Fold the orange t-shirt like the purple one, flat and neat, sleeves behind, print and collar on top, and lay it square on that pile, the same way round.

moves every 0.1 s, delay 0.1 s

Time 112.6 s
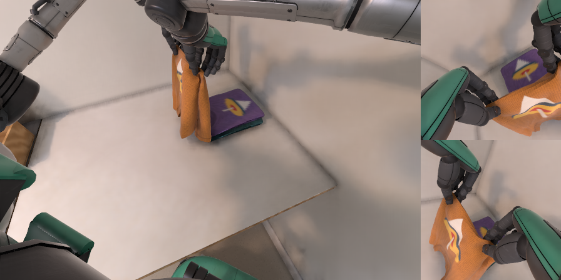C551 R491559353483596521551491585002t515539625i521555627m504556626r488548622l472550609e559517275 L478559382497600497413496452004t515466625i521447626m504448626r488453622l472451609e413540310 E524543

hold
hold
hold
hold
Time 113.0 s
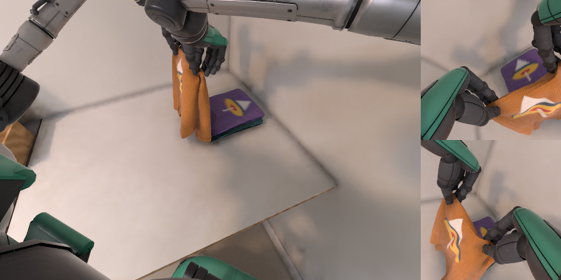C551 R491559353483596521551491585002t515539625i521555627m504556626r488548622l472550609e559517275 L478559382497600497413496452004t515466625i521447626m504448626r488453622l472451609e413540310 E524543

R503500501 L503499501
R506500502500501499500 L506500502500500499500
R510500504500501498500 L510501504
R513501505501501498500 L513502506500500498500
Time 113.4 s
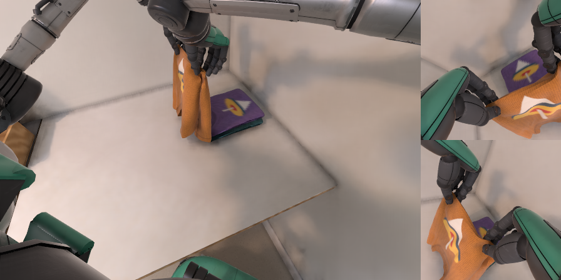C551 R493560354484596521552490585002t515539625i521555627m504556626r488548622l472550609e560517275 L480560383498600497413497452004t515466625i521447626m504448626r488453622l472451609e414540311 E524543

R516502507501502497500 L516502507501500498500
R518504508501502497500 L518503508501500498500
R518505508500502497500 L519505508501500498500
R519506508500502497500e508511501 L518506508500500497500
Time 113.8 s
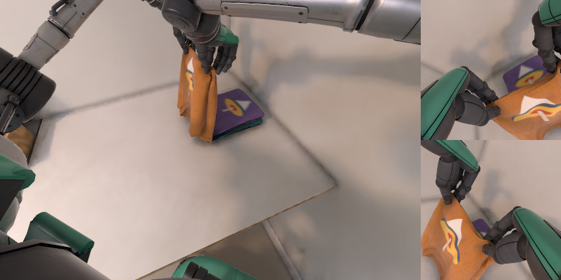C551 R500561358488597522553487584002t515539625i521555627m504556626r488548622l472550609e562518275 L487561386501600498412500452004t515466625i521447626m504448626r488453622l472451609e419541313 E524543

R518507508501502497500e506511502 L517507508501499497500
R518509508501502497500i499486494e506508501 L518508508501499497500
R517509507501502496500e505506500 L517509508
R517510507501502496500e505511501 L517510508500500498500
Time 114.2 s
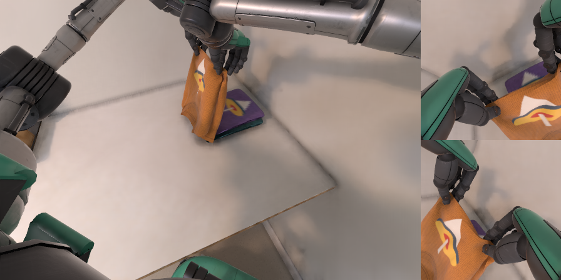C551 R508565361493597523555484582002t515539625i520555626m504556626r488548622l472550609e565522275 L494565389505600498413503451004t515466625i521447626m504448626r488453622l472451609e424543315 E524543

R516510507501502497500e504513502 L517510508501500497500
R516512507500502497500m500494497e504512501 L516511507501500497500
R516511507501502497500e502509502 L516511507501500497500
R516511507501502497500e503511501 L515511507
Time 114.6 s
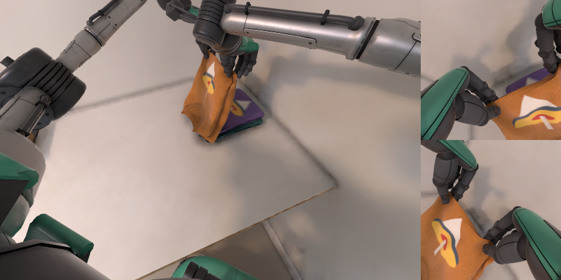C551 R514569364498597524556481580002t514539625i520555626m504556626r488548622l472550609e566526275 L501569393508600499413507451004t515466625i521446626m504448626r488453622l472451609e429544317 E524543

R514511506501502497500e503514501 L514511506500500498500
R512510505500502497500e501512501 L512509505501500498500
R509508503 L509508504
R506504502501501498500 L506505503
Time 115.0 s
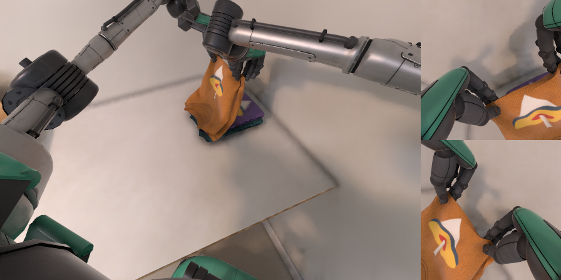C551 R519573366502597525558479579002t514539625i520555626m504556626r488548622l472550609e567530276 L506573395511599499413509451004t515465625i521446626m504448626r488453622l472451609e433546318 E524543

R503502500 L503502501500500499500
R501501500
hold
hold
hold
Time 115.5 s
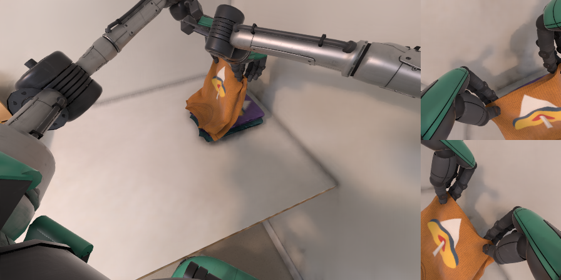C551 R520574367503597525558477578002t514539625i520555626m504556626r488548622l472550609e567531276 L507574395512599499413510451004t515465625i521446626m504448626r488453622l472451609e434546318 E524543

hold
hold
R499499499 L499499500
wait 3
R502502501 L502501500
R504504501 L504503501
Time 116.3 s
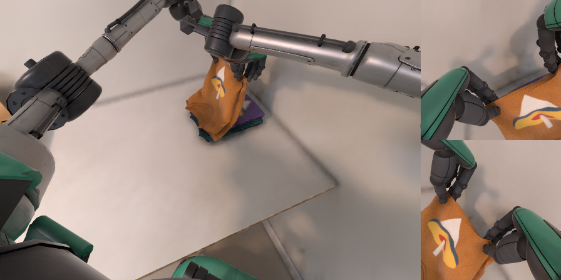C551 R520574367503597526558477578002t514539625i520555626m504556626r488548622l472550609e567531276 L507574395512599499413510451004t515465625i521446626m504448626r488453622l472451609e434546318 E524543

R507508502 L508507503
R510510503500501499500 L510510504500499499500
R512513505e503515499 L512513504
R513514505501501498500 L511514505500500498500
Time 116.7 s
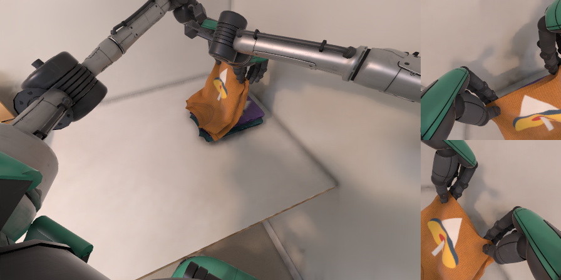C551 R523577368504597525558477578002t514539625i520555626m504556626r488548622l472550609e568534276 L510577397512599499414510451004t515465625i521446626m504448626r488453622l472451609e438547319 E524543

R513515504 L512515505
R512515504501501498500 L512516504
R512515504 L512515504501499499500m500508496
R511516504e503512499 L511515504501499498500
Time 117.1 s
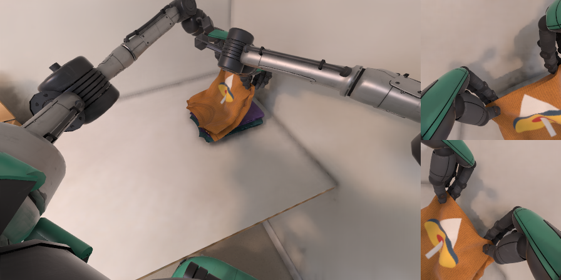C551 R528584370507596526559475577002t514539625i520555626m504556626r488548622l472550609e569539275 L515584399514599499414512451003t515465625i521446626m504448626r488453622l472451609e443550319 E524543

R511516504501500499500e504517498 L510516504
R511516503501501498500 L511516504500500498500i499514495
R511517503501501498500 L510517504
R510517503501501498500 L510517504
